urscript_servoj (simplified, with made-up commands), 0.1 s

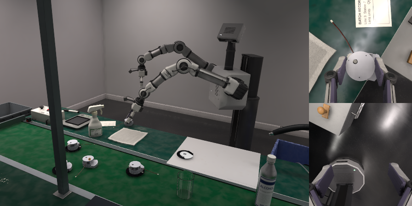R joints 130 0 65 0 -65 0, 679 -249 184, 0 0 -100, 0 -100 0, 96. L joints 116 -12 69 -3 -17 15, 773 141 46, 50 0 -87, 0 -100 0, 52. Torso joints 518. Camera 715 1667 672, -7 -95 -31, -100 7 3
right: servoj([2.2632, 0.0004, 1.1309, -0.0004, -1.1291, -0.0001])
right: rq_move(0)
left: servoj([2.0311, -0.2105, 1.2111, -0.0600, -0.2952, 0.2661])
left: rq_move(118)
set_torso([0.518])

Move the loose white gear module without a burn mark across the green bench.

left: servoj([2.0319, -0.2113, 1.2172, -0.0654, -0.2823, 0.2728])
left: rq_move(11)
